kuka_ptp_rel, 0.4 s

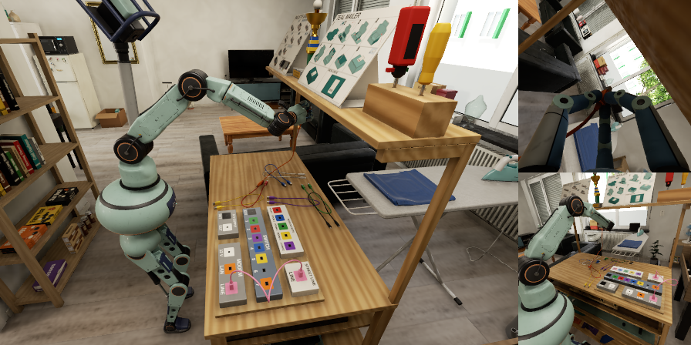R joints 10 39 78 111 61 -67, 759 77 1266, 71 71 1, 61 -62 50, 6, tips 0 -13 145, 7 4 144, -11 7 145. Torso joints 315. Base. Camera 356 -1005 1580, 14 85 -50, 99 -16 0

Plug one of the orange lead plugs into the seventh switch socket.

PTP_REL {A1 -0.05, A2 -0.02, A3 0.02, A4 0.02, A5 -0.05, A6 -0.04}
GRIP(0.0)
SET_base({forward 0.0, left -21.5, turn_left 0.00})
